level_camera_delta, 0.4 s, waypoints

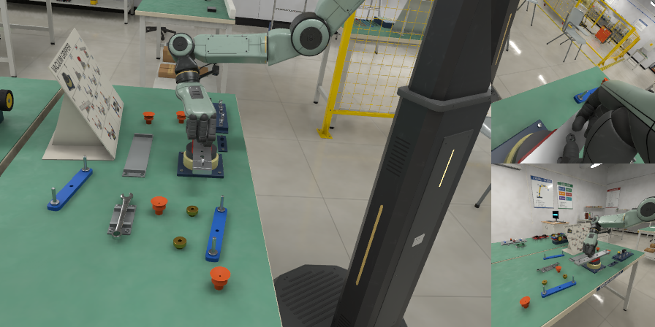R -61 542 1069, 2 100 -6, 43 -6 -90, 9, tips 23 36 129, 24 76 131, 8 53 89, -13 48 79. Base. Camera 1432, 6 48 87, 99 -11 0

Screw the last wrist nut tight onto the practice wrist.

R501500500501489500501t500500500i501500500m500500500r500500500 B500500501
